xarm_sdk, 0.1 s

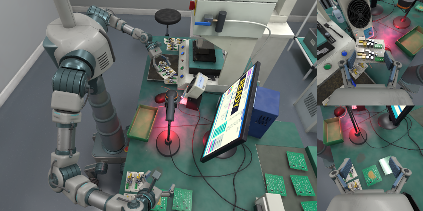R 349 -466 955, 37 70 -61, 88 -47 0, 96. L 364 245 929, 53 -66 -53, -79 -62 -2, 75. Base. Camera 344 -740 1759, -1 63 -78, 100 1 0
right.set_servo_cartesian([348.9, -466.0, 954.5, -179.9, -52.2, 61.6])
right.set_gripper_position(850)
left.set_servo_cartesian([364.2, 245.3, 929.1, -178.2, -57.7, -53.4])
left.set_gripper_position(663)
base.move(0.0, 0.0, 0.0)

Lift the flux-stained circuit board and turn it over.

right.set_servo_cartesian([347.0, -472.5, 926.9, -180.5, -50.2, 66.1])
left.set_servo_cartesian([339.7, 200.6, 923.8, -178.6, -56.9, -62.5])
left.set_gripper_position(611)
